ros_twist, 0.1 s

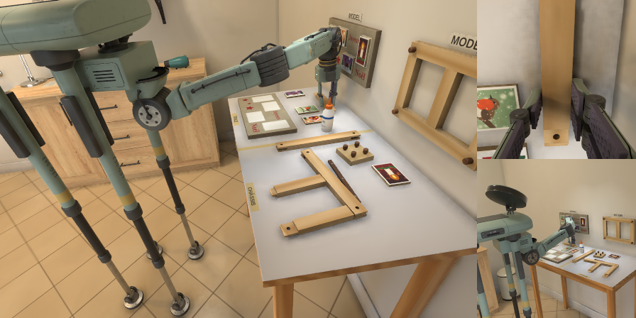R 795 349 25, 7 1 -100, 98 18 7, 31. Base. Camera 598 -685 478, -16 80 -58, 99 12 -10

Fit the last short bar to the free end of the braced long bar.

twist: {linear: {x: -0.026, y: -0.020, z: 0.095}, angular: {x: 0.00, y: 0.00, z: 0.00}}
gripper: {position: 0.001}
cmd_vel: {linear: {x: 0.000, y: 0.000}, angular: {z: 0.00}}
